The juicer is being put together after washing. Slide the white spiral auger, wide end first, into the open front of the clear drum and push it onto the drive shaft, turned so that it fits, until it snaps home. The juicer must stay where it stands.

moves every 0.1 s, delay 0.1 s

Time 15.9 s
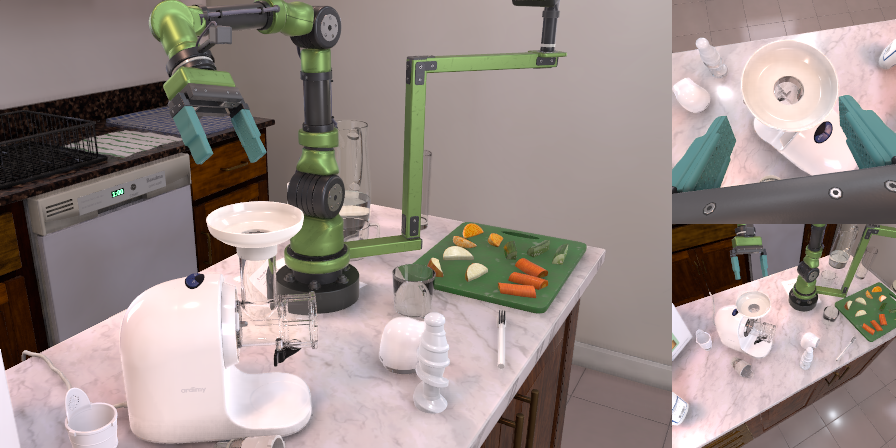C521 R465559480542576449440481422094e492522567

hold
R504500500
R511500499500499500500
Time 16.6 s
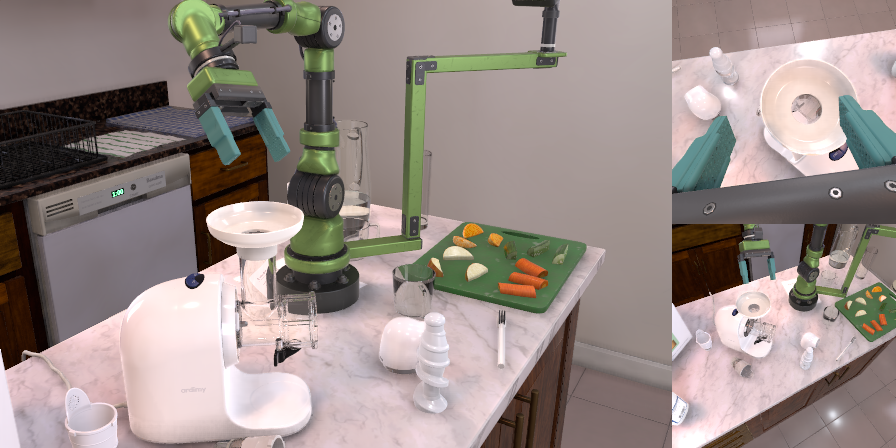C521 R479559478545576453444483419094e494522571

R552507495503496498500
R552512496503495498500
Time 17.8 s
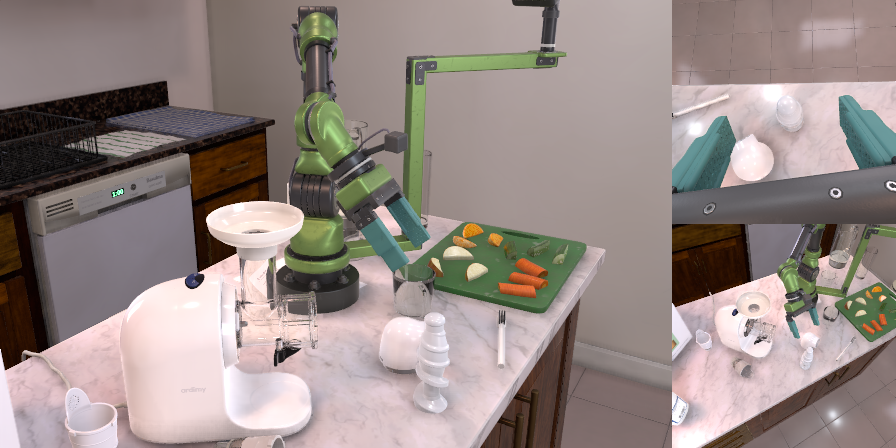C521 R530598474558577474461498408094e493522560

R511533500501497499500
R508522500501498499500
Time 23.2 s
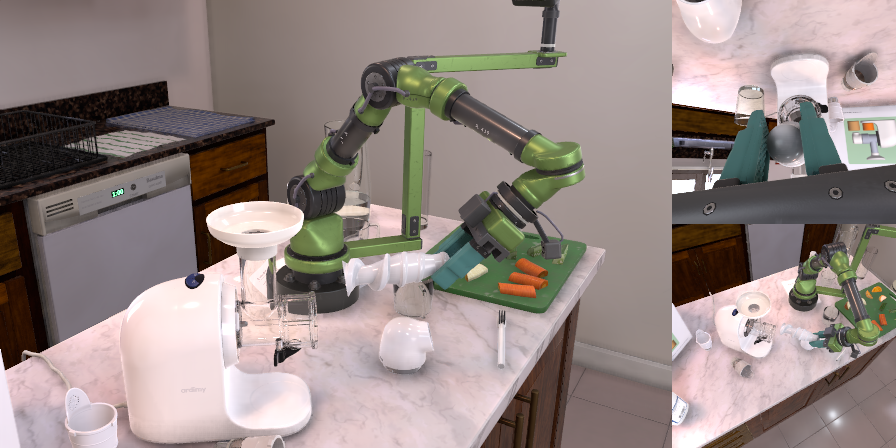C521 R536601473427569503508514401030e525542525

R499498501502498507500
R499499500501499504500
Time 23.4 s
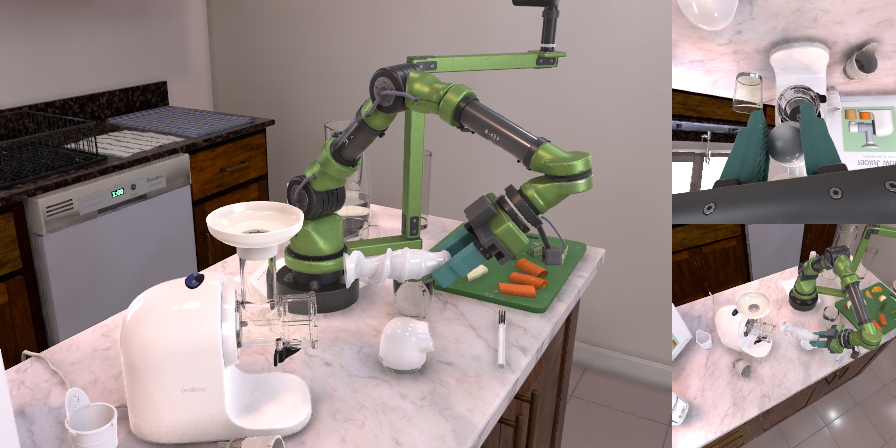C521 R536600473424565503509516402030e527543525

hold
hold
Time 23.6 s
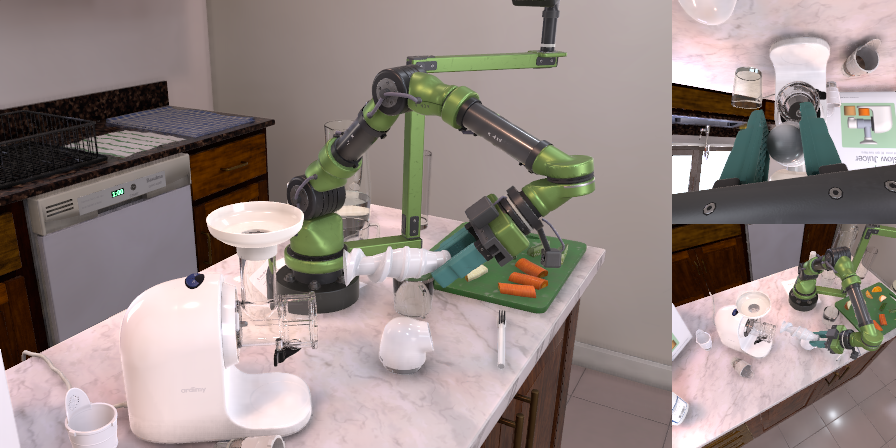C521 R536600473423563503509516402030e528543525

hold
R499506500
R498513500500499500500
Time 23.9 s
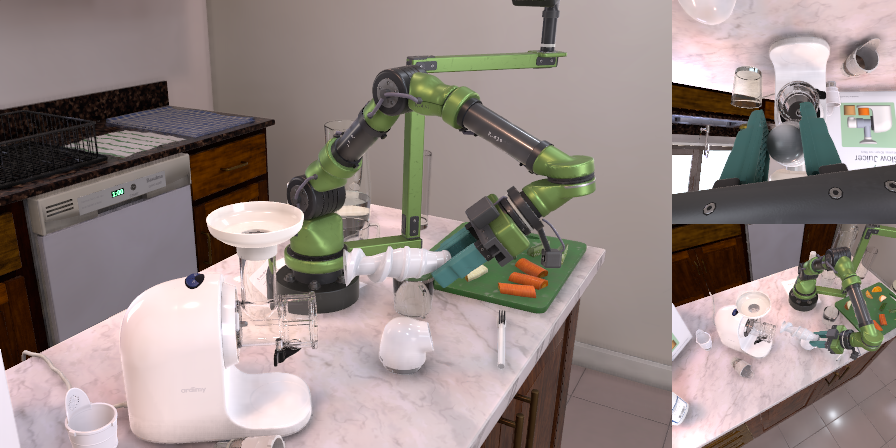C521 R536601473423564503509516402030e528543525

R496524500
R494532500499499501500
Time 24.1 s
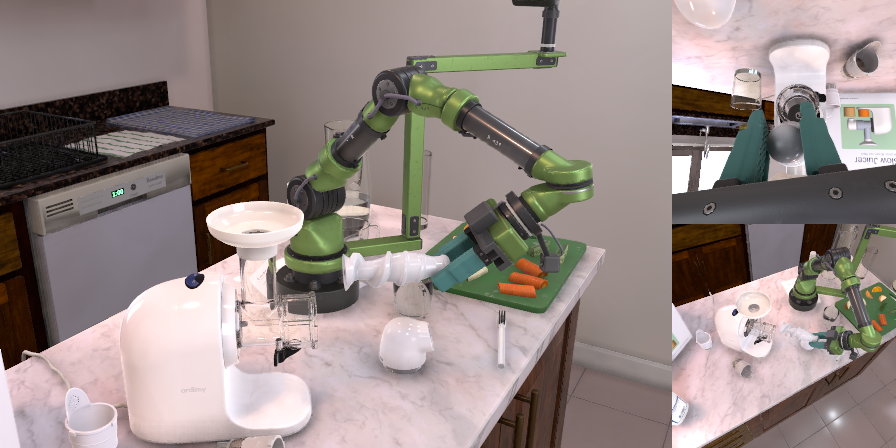C521 R535604473423564502510516402030e527544523

R491537500
R487536500
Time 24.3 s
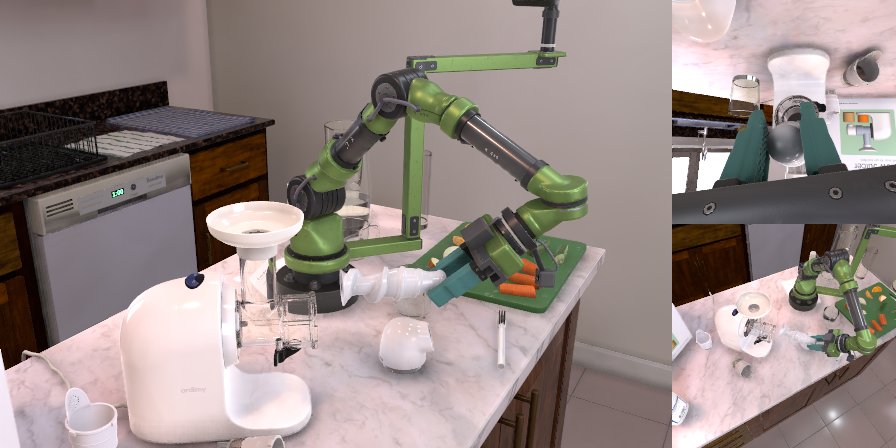C521 R534612473422563502510515402030e527546521

R481525499500499500500
R476512498e485495495
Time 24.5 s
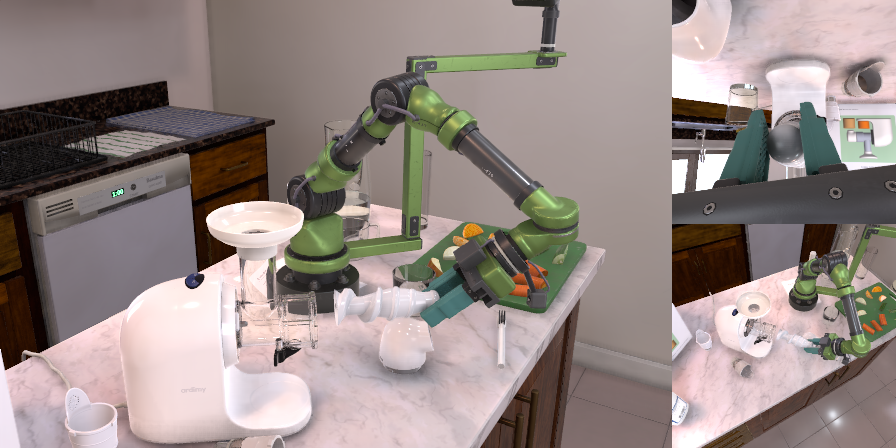C521 R530620473422563502511516402030e526546519

R474504498
R474501497
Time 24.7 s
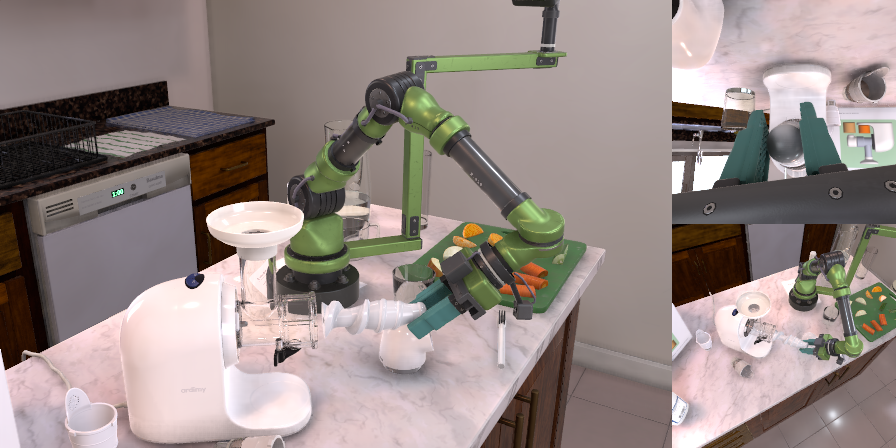C521 R525621472422563501511515402030e522544519

R478499497
R481499498
